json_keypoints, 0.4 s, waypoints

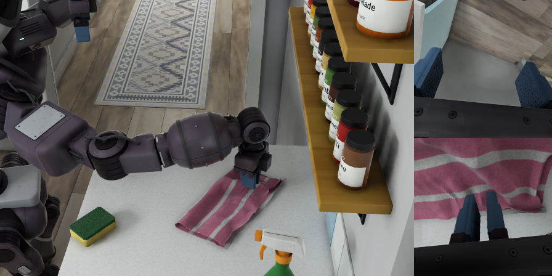R 840 -557 50, 2 0 -100, 66 75 1, 13. L 456 -53 269, 0 0 -100, 0 100 0, 94. Camera 501 -1605 990, 17 79 -59, 98 -20 1
{"right": {"points": [837.7, -556.9, 169.8, 829.2, -568.9, 49.6, 850.7, -544.4, 50.0]}, "left": {"points": [455.7, -52.5, 389.3, 455.7, 4.5, 269.3, 455.6, -109.5, 269.3]}}

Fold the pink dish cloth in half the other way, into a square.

{"right": {"points": [830.8, -565.6, 153.6, 823.5, -576.7, 33.2, 845.4, -552.6, 34.1]}, "left": {"points": [456.1, -52.4, 389.1, 456.1, 4.5, 269.1, 456.0, -109.5, 269.1]}}
